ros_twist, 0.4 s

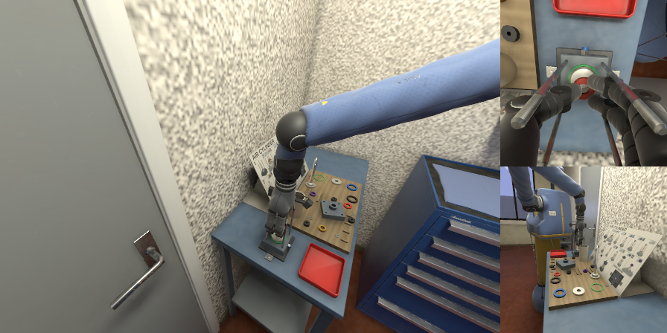R 558 -4 102, -1 0 -100, -93 35 1, 7, tips 0 -14 177, 15 14 179, -15 17 179. Base. Camera 144 14 618, 81 17 -56, 20 -98 0

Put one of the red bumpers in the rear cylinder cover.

twist: {linear: {x: 0.000, y: -0.002, z: -0.057}, angular: {x: 0.00, y: 0.00, z: 0.00}}
gripper: {position: 0.000}
thumb: {thumb_x: 0.000, thumb_y: -0.025, thumb_z: 0.015}
index: {index_x: 0.000, index_y: 0.022, index_z: 0.010}
middle: {middle_x: 0.000, middle_y: 0.022, middle_z: 0.010}
cmd_vel: {linear: {x: 0.000, y: 0.000}, angular: {z: 0.000}}
